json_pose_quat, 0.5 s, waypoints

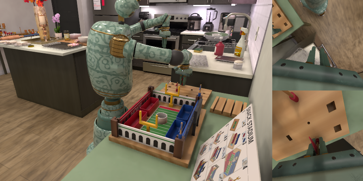R 526 -12 42, 0 0 -100, -69 72 0, 12. L 428 265 267, -1 -1 -100, -25 97 0, 15. Base. Camera 111 -1271 566, 5 91 -41, 100 -6 0
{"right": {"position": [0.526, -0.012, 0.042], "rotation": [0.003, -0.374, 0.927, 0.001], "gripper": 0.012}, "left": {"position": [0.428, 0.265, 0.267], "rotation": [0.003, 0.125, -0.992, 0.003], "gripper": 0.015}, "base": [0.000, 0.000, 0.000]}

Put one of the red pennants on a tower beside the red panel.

{"right": {"position": [0.524, -0.014, 0.074], "gripper": 0.000}, "left": {"position": [0.429, 0.265, 0.266], "rotation": [0.004, 0.125, -0.992, 0.003]}}
